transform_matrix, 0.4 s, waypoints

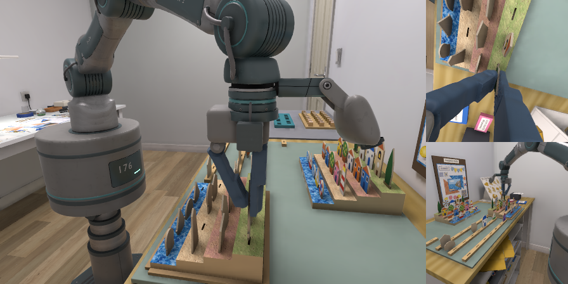R 703 -276 127, 0 0 -100, 96 27 0, 2. Base. Camera 822 -616 335, -45 85 -29, 89 46 -3
matrix: -0.271 0.963 -0.003 0.703 0.963 0.271 -0.002 -0.276 -0.001 -0.003 -1.000 0.127; gripper: 0.002
base: 0.000 0.000 0.000

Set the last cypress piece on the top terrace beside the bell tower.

matrix: -0.271 0.963 -0.003 0.703 0.963 0.271 -0.002 -0.276 -0.002 -0.003 -1.000 0.111; gripper: 0.000
